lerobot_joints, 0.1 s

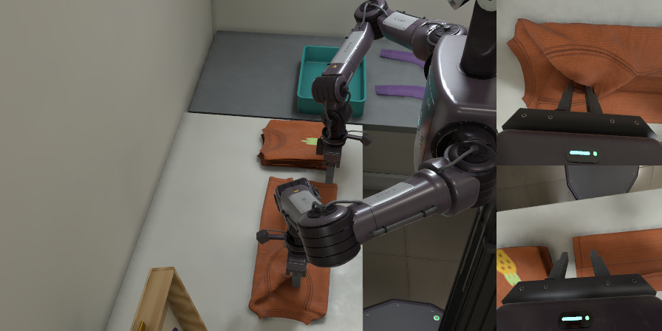R joints 73 56 -99 125 -76 -22 158, 329 -192 61, 1 0 -100, 1 100 0, 43. L joints 88 39 -121 110 -60 -13 -21, 384 159 21, 0 0 -100, 0 -100 0, 24. Torso joints 768. Base. Camera 328 1131 1245, 13 -74 -66, -99 -17 -1
{"right_j1.pos": 72.7, "right_j2.pos": 55.7, "right_j3.pos": -98.6, "right_j4.pos": 125.1, "right_j5.pos": -75.8, "right_j6.pos": -21.9, "right_j7.pos": 157.8, "right_grip.pos": 39, "left_j1.pos": 87.7, "left_j2.pos": 38.5, "left_j3.pos": -120.8, "left_j4.pos": 110.0, "left_j5.pos": -59.8, "left_j6.pos": -12.5, "left_j7.pos": -21.4, "left_grip.pos": 22, "t1.pos": 768.1, "forward.pos": 0.0, "left.pos": 0.0, "turn_left.pos": 0.0}

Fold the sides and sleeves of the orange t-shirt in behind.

{"right_j1.pos": 72.7, "right_j2.pos": 55.7, "right_j3.pos": -98.6, "right_j4.pos": 125.1, "right_j5.pos": -75.8, "right_j6.pos": -21.9, "right_j7.pos": 157.8, "right_grip.pos": 39, "left_j1.pos": 87.7, "left_j2.pos": 38.5, "left_j3.pos": -120.8, "left_j4.pos": 109.9, "left_j5.pos": -59.8, "left_j6.pos": -12.5, "left_j7.pos": -21.4, "left_grip.pos": 20, "t1.pos": 768.1, "forward.pos": 0.0, "left.pos": 0.0, "turn_left.pos": 0.0}
